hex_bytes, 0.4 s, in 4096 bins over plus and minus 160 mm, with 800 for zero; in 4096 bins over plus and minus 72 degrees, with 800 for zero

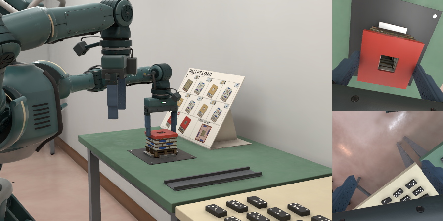R -109 183 1024, 0 100 0, 5 0 100, 110. L -19 370 1611, 0 100 0, -90 0 -44, 87. Base. Camera 456, 0 18 98, 100 0 0

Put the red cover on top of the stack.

80080080080080080000080080080080080080016A800800800
